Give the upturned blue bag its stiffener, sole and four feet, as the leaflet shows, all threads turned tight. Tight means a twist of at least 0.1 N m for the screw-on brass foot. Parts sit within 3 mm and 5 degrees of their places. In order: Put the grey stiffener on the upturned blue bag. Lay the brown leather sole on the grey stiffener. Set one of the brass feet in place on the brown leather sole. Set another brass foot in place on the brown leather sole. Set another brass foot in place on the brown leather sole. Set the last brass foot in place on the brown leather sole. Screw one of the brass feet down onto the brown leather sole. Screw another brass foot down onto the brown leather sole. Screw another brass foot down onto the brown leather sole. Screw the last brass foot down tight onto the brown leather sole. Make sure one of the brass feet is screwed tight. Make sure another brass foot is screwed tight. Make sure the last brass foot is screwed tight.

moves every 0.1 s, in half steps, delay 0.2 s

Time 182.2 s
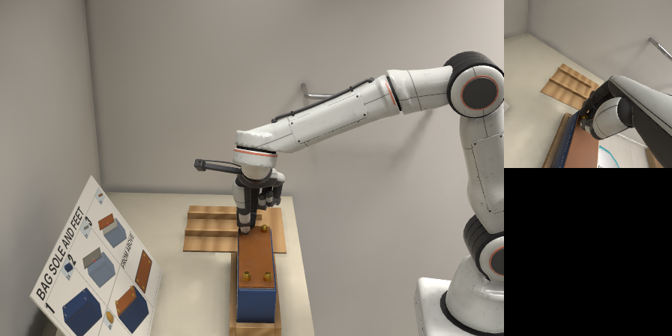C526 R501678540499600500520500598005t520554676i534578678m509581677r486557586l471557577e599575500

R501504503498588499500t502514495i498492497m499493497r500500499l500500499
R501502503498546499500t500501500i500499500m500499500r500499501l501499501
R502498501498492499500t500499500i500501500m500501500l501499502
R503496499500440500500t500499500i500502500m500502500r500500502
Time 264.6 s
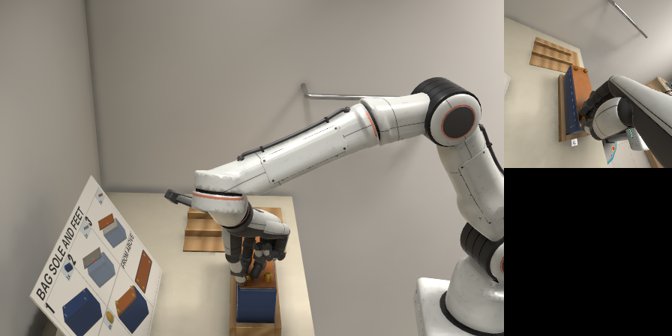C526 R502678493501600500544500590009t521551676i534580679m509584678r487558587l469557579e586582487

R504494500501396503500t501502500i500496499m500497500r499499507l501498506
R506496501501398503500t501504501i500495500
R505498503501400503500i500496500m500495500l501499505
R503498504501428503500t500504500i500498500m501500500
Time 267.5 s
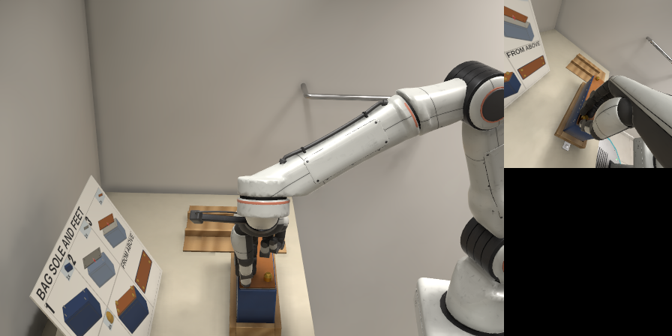C526 R502678493501600500501500600011t521551677i534580678m509586678r486558589l470557581e601575489

R505498503501414503500m500495500
R505500503498452503500i500499500m500499500
R501504503498498503500t499506498i500497500m500498499r500500498l500500498
R499504502499548502500t498506498i500496500m500497499r500500497l500500497
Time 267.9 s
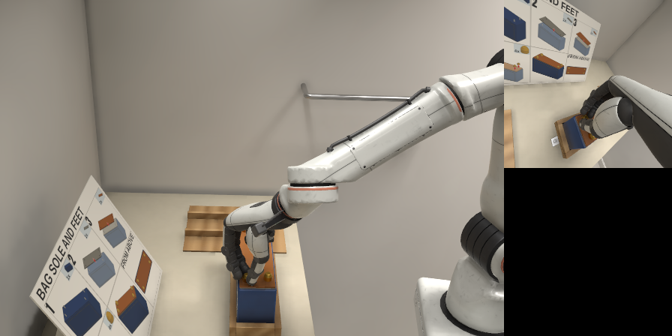C526 R503678493501600501427500568009t522553677i533583677m509584678r486557594l470556585e620570496

R498504499500584500500m500497499r500501496
R497502501500600500500l501501498
R497502501500602500500t501505498m499496498l501501498
R499504502500606500500r500500499
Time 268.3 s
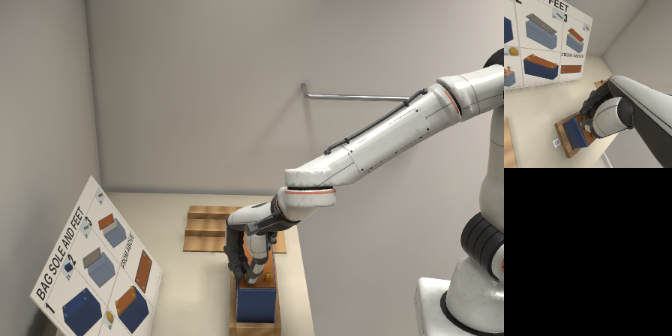C526 R502679493500600500448500585006t521554676i533580678m509584678r486557591l469556582e615571494

R499504502499610497500
R499504502497614496500
R500506504499616497500
R501504503499596497500t502502500m500499500
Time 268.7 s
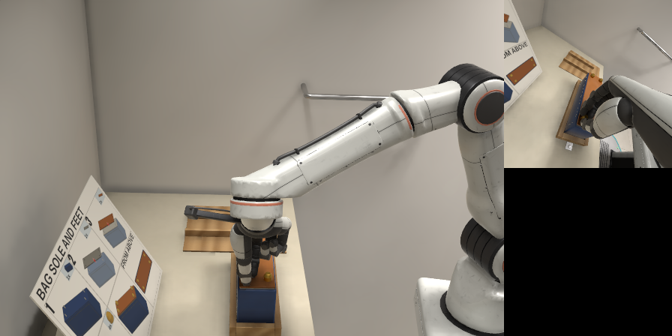C526 R502678493499600500524500597004t520555676i534579678m509583677r486558589l470557581e593578487

R502502501498550499500t501500500m500500501
R504500500498494499500t500499500i500501500m500501500
R505498498498434499500t500498500i500502500m500501500
R505496498499396497500t500498500i500503500m500503499
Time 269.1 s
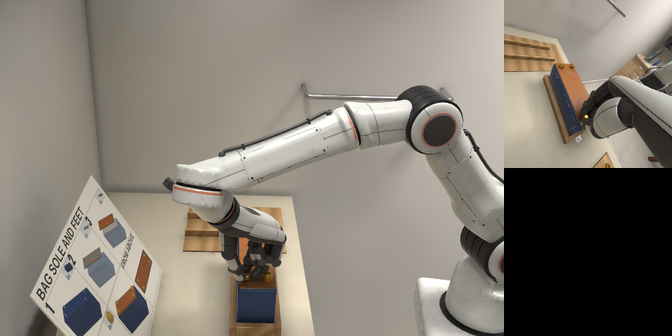C526 R501678493500600501577500563004t520555676i534579677m509583678r486558589l470557580e577587488

R505496498500388500500t500497500i500504500m500504500
R503496499502388501500m500502500
R503494499502392501500m500499500
R504494500501396503500t502501501i500499501m500498501r500499505l500499504
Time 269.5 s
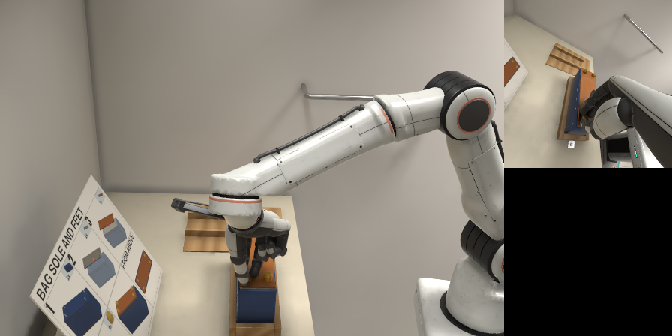C526 R502678493501600499523500597010t520553676i534582678m509586677r486558589l470557580e592579487

R506496501501400503500t502503501i500497501m500496501
R505496503501402503500i500496500m500496500
R503498502501430503500t500501500i500494500m501500500
R503502502500468504500t499499500i500494500
